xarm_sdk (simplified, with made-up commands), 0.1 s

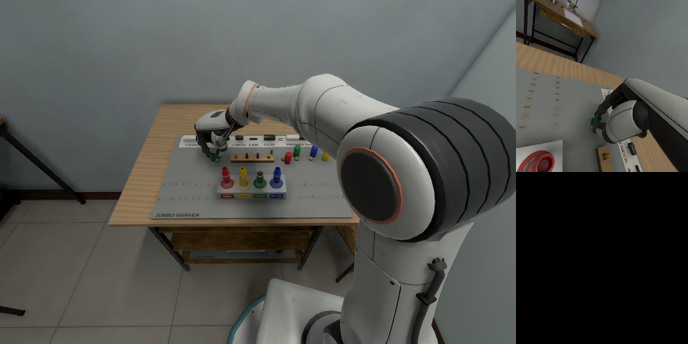R 496 460 876, 2 8 -100, 32 94 8, 0, tips 30 53 176, 31 86 181, 8 51 102, -13 47 96, -28 48 88. Camera 15 178 1435, 61 16 -78, 26 -97 0
arm.set_servo_cartesian([496.0, 460.2, 875.9, 175.4, -0.3, 161.2])
arm.set_gripper_position(0)
arm.move_thumb(29.7, 52.5, 176.5)
arm.move_index(31.5, 85.5, 180.7)
arm.move_middle(8.2, 51.1, 102.4)
arm.move_ring(-13.0, 47.2, 96.0)
arm.move_little(-27.8, 47.8, 87.9)

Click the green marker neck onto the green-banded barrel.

arm.set_servo_cartesian([485.8, 432.3, 903.8, 175.5, -0.4, 161.1])
arm.move_thumb(30.5, 62.1, 173.4)
arm.move_index(30.2, 76.7, 178.6)
arm.move_middle(8.4, 51.3, 102.9)
arm.move_ring(-13.3, 46.9, 95.2)
arm.move_little(-26.0, 48.8, 88.0)
